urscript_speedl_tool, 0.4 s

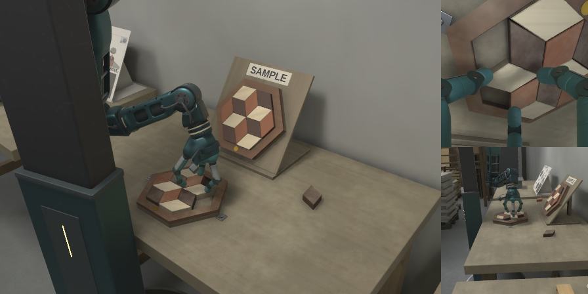R -89 683 975, -17 98 14, -74 -22 64, 59, tips 0 -38 152, 33 19 152, -33 19 153. Base. Camera 747, -2 51 86, 100 4 0

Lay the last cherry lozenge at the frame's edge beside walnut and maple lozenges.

speedl(in_tool([-0.002, -0.024, -0.005, 0.24, 0.15, 0.50]), a=5)
rq_move(153)
set_thumb([0.000, 0.000, 0.000])
set_index([0.000, 0.000, 0.000])
set_middle([0.000, 0.000, 0.000])
set_base([0.000, 0.000, 0.000])
